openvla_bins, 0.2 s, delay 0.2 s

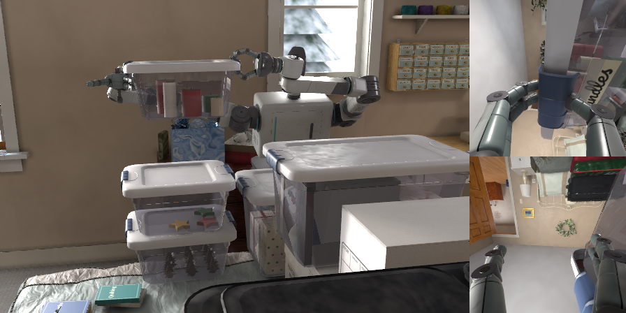R -424 -247 1692, 3 27 -96, 100 2 4, 126, tips 0 -75 145, 12 74 147, -12 74 146. L -2 -343 1794, -95 0 -32, -8 97 23, 24, tips 0 22 143, 12 -18 145, -12 -19 145. Camera 911, -1 -96 -26

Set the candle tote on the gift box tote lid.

156 135 148 128 131 128 255 128 128 128 128 128 128 128 128 128 157 135 145 128 130 130 19 128 128 128 128 128 128 128 128 128
